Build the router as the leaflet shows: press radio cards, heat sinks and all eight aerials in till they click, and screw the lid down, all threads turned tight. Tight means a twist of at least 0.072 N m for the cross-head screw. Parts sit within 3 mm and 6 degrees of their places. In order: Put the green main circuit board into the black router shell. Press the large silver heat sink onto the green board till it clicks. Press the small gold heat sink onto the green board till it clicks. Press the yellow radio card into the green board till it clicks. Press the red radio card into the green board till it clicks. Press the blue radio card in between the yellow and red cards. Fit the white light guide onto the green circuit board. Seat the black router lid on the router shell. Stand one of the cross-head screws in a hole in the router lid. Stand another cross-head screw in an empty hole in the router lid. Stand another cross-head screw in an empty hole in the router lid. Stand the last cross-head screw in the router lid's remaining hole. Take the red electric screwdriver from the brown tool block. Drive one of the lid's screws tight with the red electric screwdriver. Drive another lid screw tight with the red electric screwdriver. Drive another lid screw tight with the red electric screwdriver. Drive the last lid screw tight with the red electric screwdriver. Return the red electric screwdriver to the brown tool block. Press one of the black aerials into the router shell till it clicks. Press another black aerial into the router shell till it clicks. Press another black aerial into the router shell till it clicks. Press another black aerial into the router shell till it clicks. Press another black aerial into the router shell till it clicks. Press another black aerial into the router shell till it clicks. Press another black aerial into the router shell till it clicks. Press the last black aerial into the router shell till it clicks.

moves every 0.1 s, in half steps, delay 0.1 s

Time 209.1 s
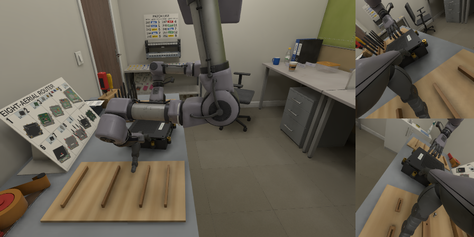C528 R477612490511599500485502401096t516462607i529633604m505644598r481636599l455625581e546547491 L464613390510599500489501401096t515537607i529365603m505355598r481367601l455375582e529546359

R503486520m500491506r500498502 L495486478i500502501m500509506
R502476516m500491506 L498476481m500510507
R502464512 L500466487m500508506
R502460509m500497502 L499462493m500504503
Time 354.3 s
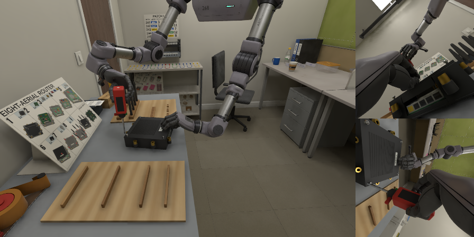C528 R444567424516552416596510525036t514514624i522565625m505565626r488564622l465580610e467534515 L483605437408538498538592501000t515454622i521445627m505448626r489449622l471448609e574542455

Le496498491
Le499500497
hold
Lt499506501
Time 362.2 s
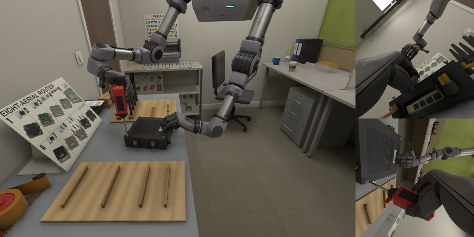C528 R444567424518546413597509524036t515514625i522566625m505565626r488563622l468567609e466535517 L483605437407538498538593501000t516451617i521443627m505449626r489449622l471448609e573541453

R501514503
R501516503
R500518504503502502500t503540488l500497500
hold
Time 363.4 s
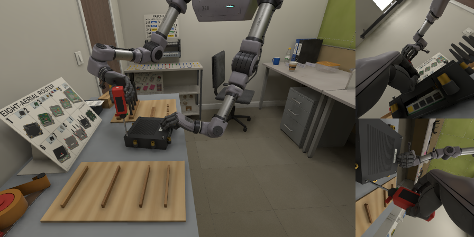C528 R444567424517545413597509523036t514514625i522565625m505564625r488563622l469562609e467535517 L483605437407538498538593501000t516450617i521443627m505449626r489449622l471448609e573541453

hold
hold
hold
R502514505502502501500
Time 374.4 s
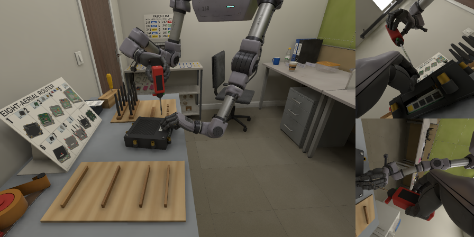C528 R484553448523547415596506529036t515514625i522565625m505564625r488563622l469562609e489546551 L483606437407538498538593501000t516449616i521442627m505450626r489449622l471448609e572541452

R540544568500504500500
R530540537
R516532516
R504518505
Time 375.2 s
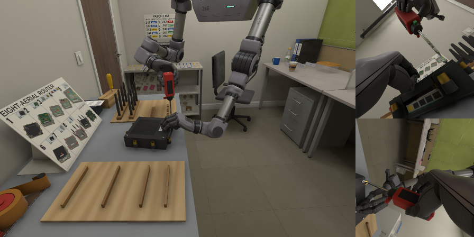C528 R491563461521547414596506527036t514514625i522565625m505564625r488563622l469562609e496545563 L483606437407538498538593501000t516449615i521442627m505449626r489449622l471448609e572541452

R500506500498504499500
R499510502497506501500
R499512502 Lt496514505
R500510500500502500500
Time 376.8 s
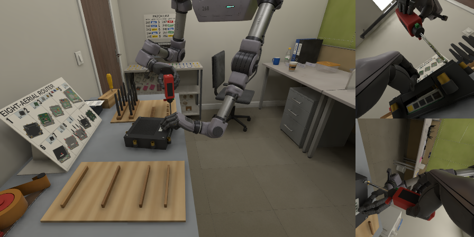C528 R491566460519545413597506524036t513514624i522565625m505565625r488564622l469562609e498545564 L483606437407538498538593501000t516449615i521442627m505450625r489449622l471448609e572541452

R499510502
R499514502
R499514502t505540488l501497499
R498516503
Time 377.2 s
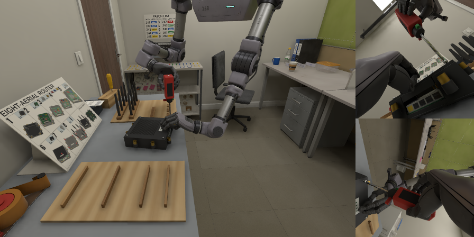C528 R491567460519545413597506524036t512514624i522565625m505565625r488564622l469562609e499545564 L483605437407538498538593501000t516449615i521442627m505450625r489449622l471448609e572541452

R498516503
Rl500499500
hold
R498514503502502501500
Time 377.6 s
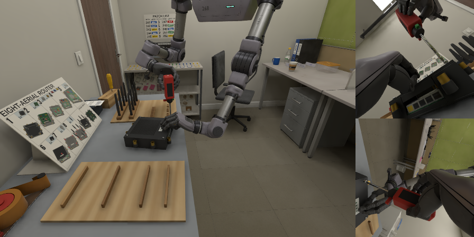C528 R491567460519545413597506524036t512514624i522565625m505564625r488564622l469562609e499545564 L483605437407538498538593501000t516449615i521442627m505450625r489449622l471448609e572541452

hold
hold
R499514502
hold
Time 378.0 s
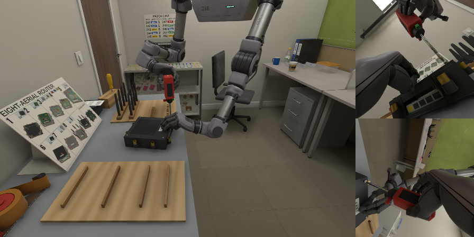C528 R491567460519544412597506524036t512514624i522565625m505564625r488564622l469562609e499545564 L483606437407538498538593501000t516449615i521442627m505450625r489449622l471448609e572541452

R500512504503502502500
hold
hold
R499512502
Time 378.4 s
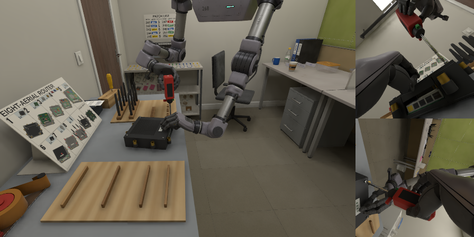C528 R491567460518545412597506523036t512514624i522565625m505564625r488564622l469562609e499545564 L483606437407538498538593501000t516449615i521442627m505450625r489449622l471448609e572541452

hold
hold
R498512503502502501500
hold
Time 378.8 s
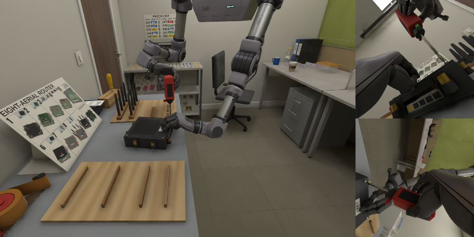C528 R491568460517545412597506522036t513514624i522565625m505564625r488564622l469562609e500545564 L483606437407538498538593501000t516449615i521442627m505450625r489449622l471448609e572541452

hold
hold
hold
hold
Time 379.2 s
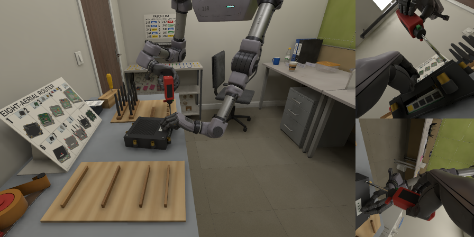C528 R491568460517545412597506522036t513514624i522565625m505564625r488564622l469562609e500545565 L483606437408538498538593501000t516449615i521442627m505450625r489449622l471448609e572541452

hold
R499506502502502501500
R499500502500500500500 Le495494488
Le495494488
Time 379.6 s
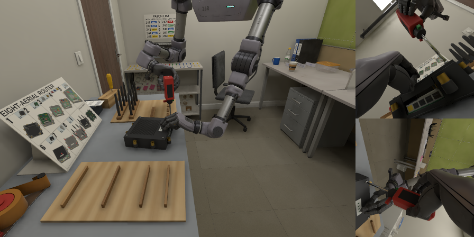C528 R491568461518545413597506523036t513513624i522565625m505564625r488564622l469562609e499545565 L483606437408538498538593501000t516449615i521442627m505450625r489449622l471448609e571540450

R500500500 Le502500501
R502500501 Le508506511
Le509506512
hold
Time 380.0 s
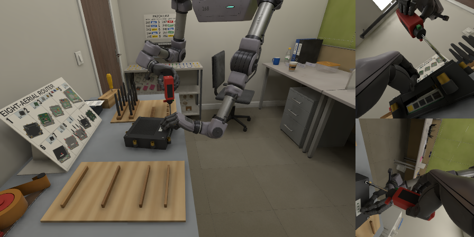C528 R491568460518545413597506523036t513514624i522565625m505564625r488564622l469562609e499546564 L483606437407538498538593501000t516449615i521442627m505450625r489449622l471448609e571539449

hold
R500500500500500500500
R497500501500490500500
R495500502500480500500 L506500506
R495498502500478500500
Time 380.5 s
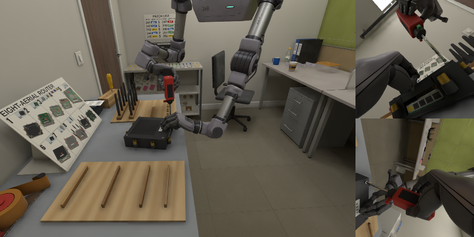C528 R491568461525545414595506531036t514514624i522565625m505564625r488564622l469562609e496546562 L483605437407538498538593501000t516450615i521443627m505450625r489449622l471448609e570539448

R497498501500482500500
R500494500500488500500 Lt497512504
R498488499500494500500
R497482501t502540488l500498500 L504504505e517514523
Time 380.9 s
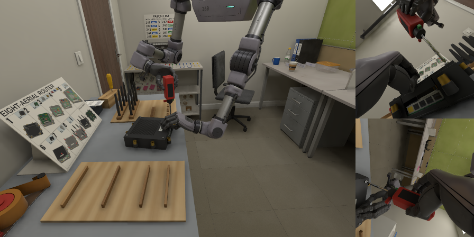C528 R491567461533545417592506540036t514514624i522565625m505564625r488563622l469562609e493546558 L483605437407537498537593501000t516451615i521443627m505451625r489449622l471448609e570538448

R492480502 L504506505e524522536
R472486505500502500500 Le524520536
R446490507500506500500 Lt497512505
R421488511500510500500
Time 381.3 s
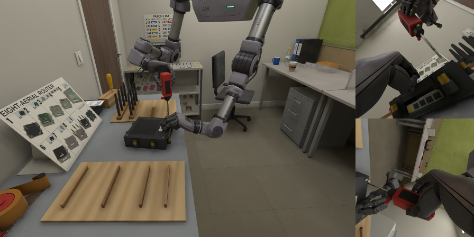C528 R484563461531545417592506538036t514514624i522565625m505564625r488564622l469562610e484543561 L483605437407538498538593501000t516449615i521443627m505450625r489449622l471448609e573542453

R401484514499514502500
R390488517499514502500
R393494520500512500500
R410500518500508500500
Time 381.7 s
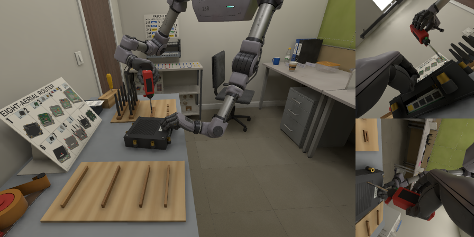C528 R462561465523546414595506529036t514514624i522565625m505564625r488564622l469562610e464531568 L483606437407538498538593501000t516448615i521442627m505450625r489449622l471448609e573542454

R427504517499504502500
R456510510
R479512504
R495508502500502500500
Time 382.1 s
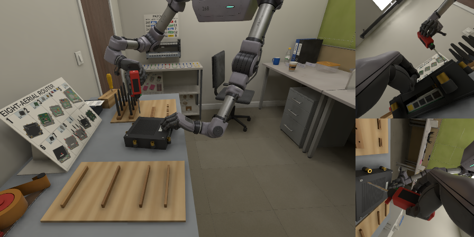C528 R451563467522545414596507528036t514514624i522565625m505564625r488564622l469562610e459527568 L483606437408538498538593501000t516448615i521442627m505450625r489449622l471448609e573542454

Rt501540488l501497499
hold
Lt497514505
R499500502
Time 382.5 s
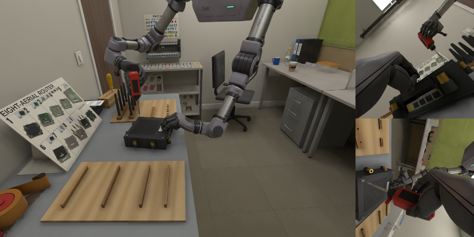C528 R451563467521545413596507527036t513514624i522565625m505564625r488564622l469562609e459527568 L483606437408538498538593501000t516448615i521442627m505450625r489449622l471448609e573542454

R499506502502502501500l501498500
R500510500502506501500
R500512500
R499512502
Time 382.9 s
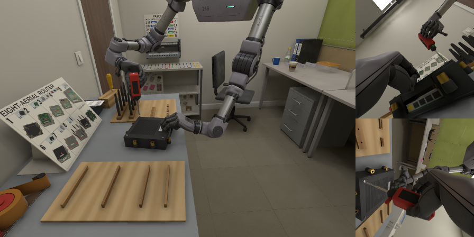C528 R450565467519546413597507524036t513514624i522565625m505565625r488564622l469562610e460528568 L483606437408538498538593501000t516448615i521442627m505450625r489449622l471448609e573542454

R497510501
R499508502
R499506502
hold
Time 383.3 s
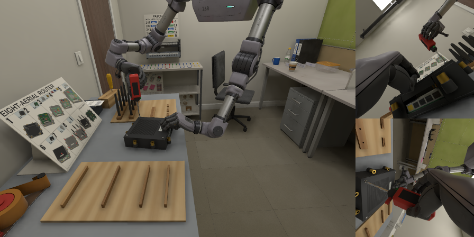C528 R450566467519546413597507524036t512514624i522565625m505565625r488564622l469562610e460529568 L483606437408538498538593501000t516448615i521442627m505450625r489449622l471448609e573542454

R499506502
hold
hold
hold
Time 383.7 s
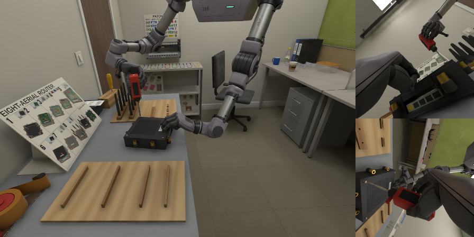C528 R450566467519546413597506525036t513514624i522565625m505565625r488564622l469562610e460529568 L483606437407538498538593501000t516448615i521442627m505450625r489449622l471448609e573542454

hold
hold
hold
hold
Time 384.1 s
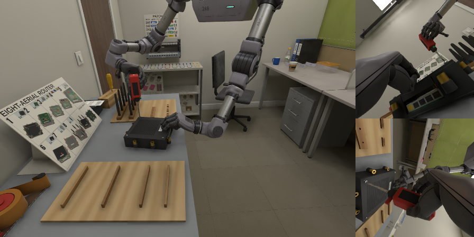C528 R450567467519546413597506524036t512514624i522565625m505565625r488564622l469562610e460529568 L483606437407538498538593501000t516448615i521442627m505450625r489449622l471448609e573542454

R499498502
R499492502
R503492499
hold
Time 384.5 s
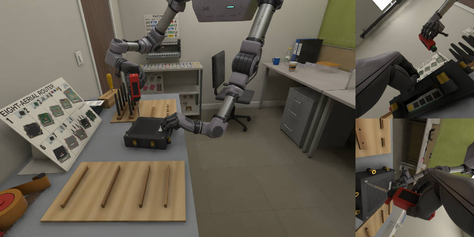C528 R450566467519546413597507524036t512514624i522565625m505565625r488564622l469562610e460528568 L483606437407538498538593501000t516448615i521442627m505450625r489449622l471448609e573542454

R501502498
R500504500
R500506500
R499508502
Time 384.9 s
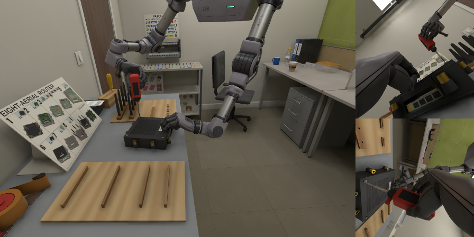C528 R451567466519546413597507524036t512514624i522565625m505565625r488564622l469562610e461529568 L483606437407538498538593501000t516448615i521442627m505450625r489449622l471448609e573542454

hold
hold
hold
hold
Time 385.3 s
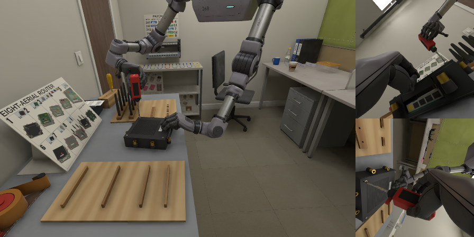C528 R451567466519546413597507524036t512514624i522565625m505565625r488564622l469563610e461529567 L483606437407538498538593501000t516448615i521442627m505450625r489449622l471448609e573542454

Rt504540488l501496499
hold
hold
R499508502
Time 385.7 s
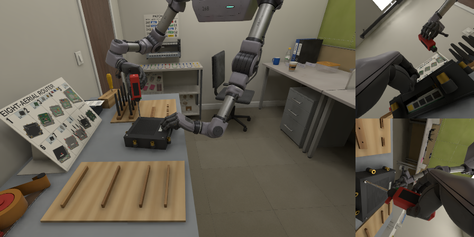C528 R451567466519546413597506525036t513514624i522565625m505565625r488564622l469562609e461529567 L483606437407538498538593501000t516448615i521442627m505450625r489449622l471448609e573542454

R499512502
R499514502 Lt497514504
R498516503
hold
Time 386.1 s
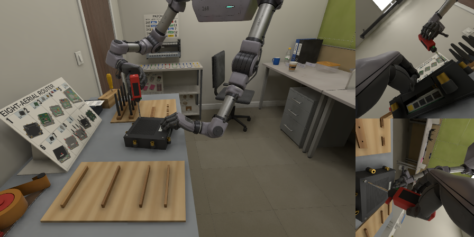C528 R451567466519545413597507525036t512514624i522565625m505564625r488564622l469562609e461530567 L483606437407538498538593501000t516449614i521442627m505450625r489449622l471448609e573542454

Rt506540488l500498499
hold
hold
R498514503
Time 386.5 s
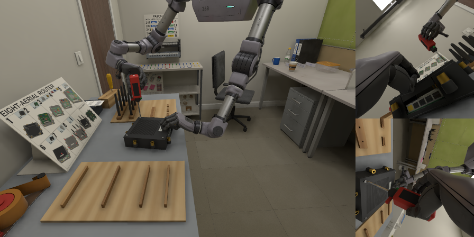C528 R451567466519545413597506525036t512513624i522564625m505564625r488563622l469562609e461530567 L483606437407538498538593501000t516448614i521442627m505450625r489449622l471448609e573542454

R498514503502502501500l500499500
hold
hold
hold
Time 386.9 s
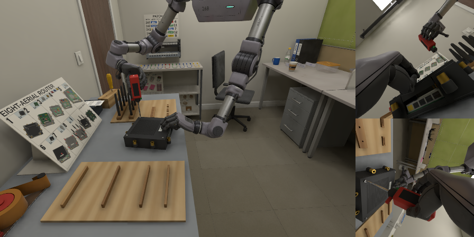C528 R451567466519545413597506524036t512513624i522564625m505564625r488563622l469562609e461530567 L483606437407538498538593501000t516448614i521442627m505450625r489449622l471448609e573542454

R498512503503502502500
hold
R500512504501502503500
hold
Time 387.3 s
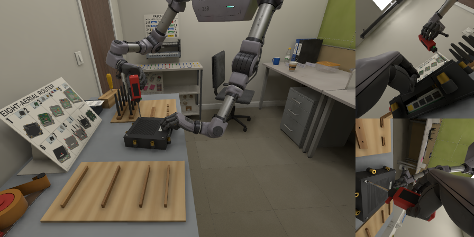C528 R451567466518546413597507523036t513513624i522565625m505564625r488563622l469562609e461530568 L483606437407538498538593501000t516448614i521442627m505450625r489449622l471448609e573542454

R500510504502502501500
R499510502
hold
hold
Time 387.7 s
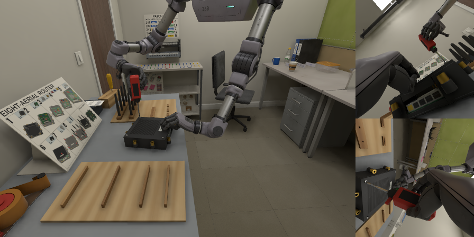C528 R451568466517546413597507523036t512513624i522564625m505564625r488564622l469562609e462530568 L483606437408538498538593501000t516448614i521442627m505450625r489449622l471448609e573542454

hold
hold
hold
hold
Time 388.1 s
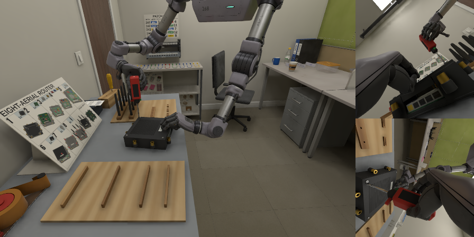C528 R451568466517546413597507523036t512513624i522564625m505564625r488564622l469563609e462530568 L483606437408538498538593501000t516448614i521442627m505450625r489449622l471448609e573542454

hold
hold
hold
hold
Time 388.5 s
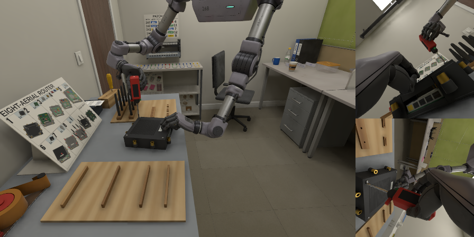C528 R451568466517546413597507523036t512513624i522564625m505564625r488564622l469563609e462530568 L483606437407538498538593501000t516448614i521442627m505450625r489449622l471448609e573542454

R501504503501502498500
hold
hold
Rt507540489r500494498
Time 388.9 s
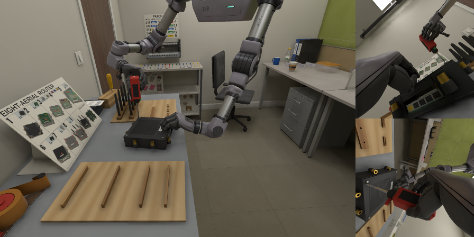C528 R451569466516546413597507522036t512513624i522564625m505564625r488564622l469563609e462530568 L483606437407538498538593501000t516448614i521442627m505450625r489449622l471448609e573542454

hold
R502502501500502500500
hold
R501504503
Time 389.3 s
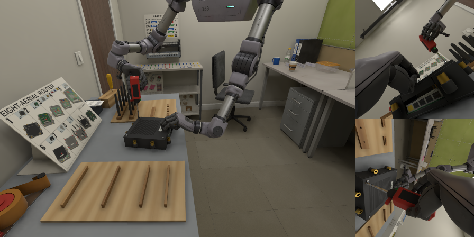C528 R451568466515546413597508521036t512513624i522564625m505564625r488564622l469563609e462530568 L483606437407538498538593501000t516448614i521442627m505450625r489449622l471448609e573542454

hold
hold
hold
hold
